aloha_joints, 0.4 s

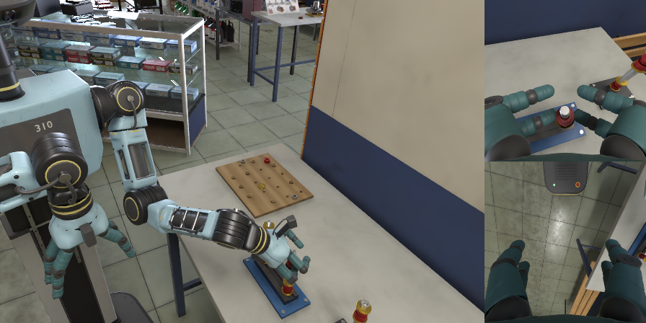R joints 100 19 -83 99 101 -98 -9, 412 -9 292, 0 0 -100, 0 100 0, 112, tips 19 -66 131, 19 66 131, -19 66 131, -19 -66 131. L joints 26 -10 10 90 -53 -76 136, 587 397 149, 39 70 -60, 87 -49 0, 26, tips 19 22 109, 19 -21 109, -19 -18 108, -19 18 108. Torso joints 787. Base. Camera 883 -94 802, -60 57 -57, 67 74 3
[0.448, -0.171, 0.177, 1.578, -0.930, -1.334, 2.367, 0.23, 0.019, 0.022, 0.109, 0.019, -0.021, 0.109, -0.019, -0.018, 0.108, -0.019, 0.018, 0.108, 1.739, 0.340, -1.450, 1.728, 1.756, -1.719, -0.159, 1.00, 0.019, -0.066, 0.131, 0.019, 0.066, 0.131, -0.019, 0.066, 0.131, -0.019, -0.066, 0.131, 0.787, 0.000, 0.000, 0.000]

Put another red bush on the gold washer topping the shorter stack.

[0.446, -0.171, 0.178, 1.574, -0.928, -1.330, 2.369, 0.29, 0.019, 0.024, 0.109, 0.019, -0.025, 0.109, -0.019, -0.022, 0.106, -0.019, 0.022, 0.106, 1.739, 0.340, -1.450, 1.729, 1.756, -1.719, -0.159, 1.00, 0.019, -0.066, 0.131, 0.019, 0.066, 0.131, -0.019, 0.066, 0.131, -0.019, -0.066, 0.131, 0.787, 0.000, 0.000, 0.000]
